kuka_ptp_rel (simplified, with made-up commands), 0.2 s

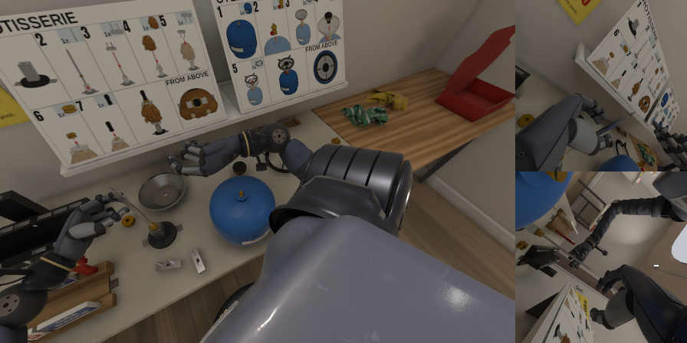R joints -20 28 25 138 103 -54 -138, 416 -214 314, 96 27 0, -27 96 0, 34, tips 14 22 125, 24 71 125, 6 72 125, -10 40 66, -21 39 60. L joints 33 32 -52 99 115 -26 23, 486 -52 231, -34 -94 -4, -94 34 7, 25, tips 15 -27 125, 24 -67 126, 6 -67 125, -10 -40 66, -21 -39 59. Torso joints 711. Base. Head -55 53. Camera 93 -61 654, 35 -49 -80, -82 -57 0

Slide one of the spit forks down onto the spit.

R: PTP_REL {A1 0.13, A2 0.17, A3 0.11, A4 0.10, A5 0.00, A6 0.03, A7 0.34}
R: GRIP(34.1)
L: PTP_REL {A1 -0.01, A2 1.09, A3 0.89, A4 -0.36, A5 2.26, A6 -1.23, A7 -1.64}
L: GRIP(32.8)
L: SET_thumb({thumb_x 0.0, thumb_y 3.3, thumb_z 0.0})
L: SET_index({index_x 0.0, index_y -2.6, index_z 0.0})
L: SET_middle({middle_x 0.0, middle_y -2.6, middle_z 0.0})
SET_torso({t1 -1.5})
